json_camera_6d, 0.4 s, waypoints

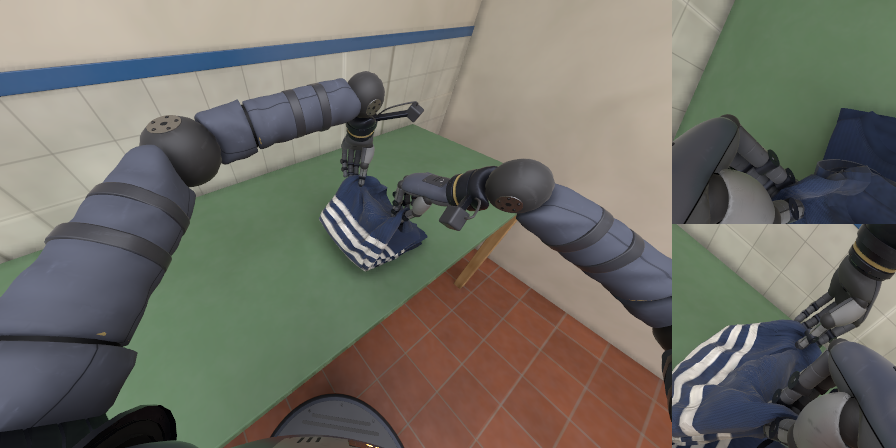R 142 -21 498, -17 51 84, -59 -74 33, 1, tips 16 38 126, 22 53 127, 4 54 127, -13 48 122, -28 49 109. L 68 -119 596, -2 86 51, -5 51 -86, 1, tips 14 -34 125, 20 -51 126, 1 -50 127, -13 -48 122, -28 -49 110. Head 7 46. Camera 521, 0 -70 -72
{"right": {"position": [0.142, -0.021, 0.498], "rotation": [-0.788, 0.441, -0.429, -0.591, -0.735, 0.331], "gripper": 0.001, "thumb": [0.016, 0.038, 0.126], "index": [0.022, 0.053, 0.127], "middle": [0.004, 0.054, 0.127], "ring": [-0.013, 0.048, 0.122], "little": [-0.028, 0.049, 0.109]}, "left": {"position": [0.068, -0.119, 0.596], "rotation": [0.999, 0.040, -0.034, -0.050, 0.513, -0.857], "gripper": 0.001, "thumb": [0.014, -0.034, 0.125], "index": [0.020, -0.051, 0.126], "middle": [0.001, -0.050, 0.127], "ring": [-0.013, -0.048, 0.122], "little": [-0.028, -0.049, 0.110]}, "head": [0.122, 0.798]}

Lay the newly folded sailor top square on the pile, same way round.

{"right": {"position": [0.185, -0.003, 0.552], "rotation": [-0.789, 0.437, -0.432, -0.590, -0.736, 0.333], "gripper": 0.000, "thumb": [0.019, 0.075, 0.107], "index": [0.019, 0.031, 0.117], "middle": [0.004, 0.041, 0.121], "ring": [-0.013, 0.047, 0.122], "little": [-0.028, 0.050, 0.109]}, "left": {"position": [0.107, -0.102, 0.649], "rotation": [0.999, 0.040, -0.035, -0.051, 0.515, -0.856], "gripper": 0.000, "thumb": [0.019, -0.072, 0.107], "index": [0.019, -0.031, 0.117], "middle": [0.005, -0.039, 0.120], "ring": [-0.013, -0.047, 0.122], "little": [-0.028, -0.049, 0.110]}, "head": [0.122, 0.797]}
